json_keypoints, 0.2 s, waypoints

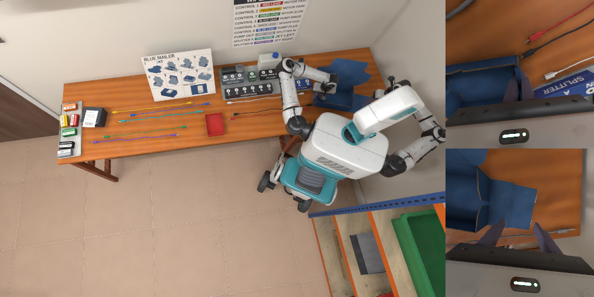R 538 -170 866, 9 8 -99, 28 -96 -5, 80. L 466 163 831, 17 5 -98, -26 97 0, 9. Base. Camera -551 351 2217, 28 14 -95, 44 -90 0
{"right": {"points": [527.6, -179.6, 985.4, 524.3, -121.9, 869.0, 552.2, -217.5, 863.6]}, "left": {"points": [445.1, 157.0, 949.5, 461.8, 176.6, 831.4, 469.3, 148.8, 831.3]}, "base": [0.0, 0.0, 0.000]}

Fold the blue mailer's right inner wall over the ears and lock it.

{"right": {"points": [531.6, -182.1, 967.8, 526.8, -124.5, 851.4, 552.0, -220.8, 845.4]}, "left": {"points": [445.1, 156.6, 943.4, 462.9, 172.3, 825.4, 468.2, 153.0, 825.3]}}
